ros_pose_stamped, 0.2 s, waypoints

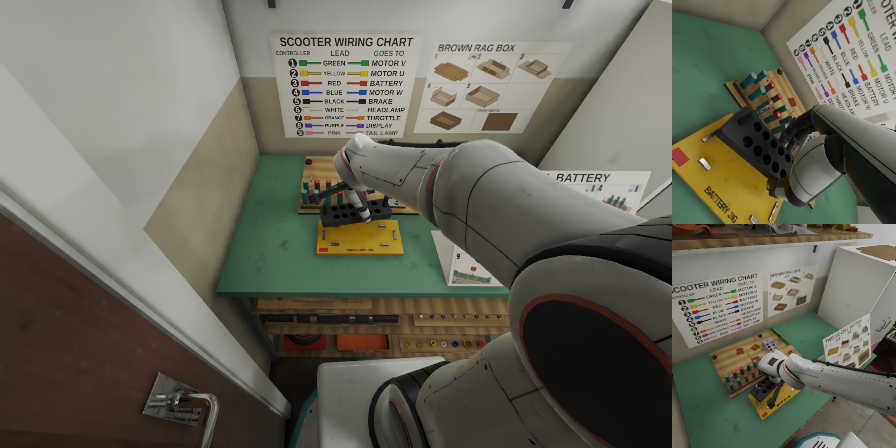R 555 47 94, 3 -30 -95, 99 15 -2, 58, tips 22 26 176, 34 105 178, 9 106 177, -15 60 80, -31 59 72. Base. Camera 19 153 635, 66 -4 -75, -5 -100 0
pose: {position: {x: 0.5552, y: 0.0473, z: 0.0939}, orientation: {x: 0.643, y: 0.750, z: -0.107, w: 0.109}}
gripper: {position: 0.0578}
thumb: {thumb_x: 0.0216, thumb_y: 0.0265, thumb_z: 0.1764}
index: {index_x: 0.0340, index_y: 0.1054, index_z: 0.1782}
middle: {middle_x: 0.0088, middle_y: 0.1057, middle_z: 0.1772}
ring: {ring_x: -0.0146, ring_y: 0.0601, ring_z: 0.0800}
little: {little_x: -0.0312, little_y: 0.0594, little_z: 0.0723}
base: {forward: 0.0000, left: 0.0000, turn_left: 0.000}

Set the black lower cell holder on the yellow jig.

pose: {position: {x: 0.5277, y: 0.0358, z: 0.0716}, orientation: {x: 0.692, y: 0.701, z: -0.127, w: 0.117}}
gripper: {position: 0.0433}
thumb: {thumb_x: 0.0239, thumb_y: 0.0582, thumb_z: 0.1692}
index: {index_x: 0.0323, index_y: 0.0876, index_z: 0.1743}
middle: {middle_x: 0.0084, middle_y: 0.0911, middle_z: 0.1732}
ring: {ring_x: -0.0149, ring_y: 0.0605, ring_z: 0.0799}
little: {little_x: -0.0305, little_y: 0.0594, little_z: 0.0721}
base: {forward: 0.0001, left: 0.0001, turn_left: 0.000}
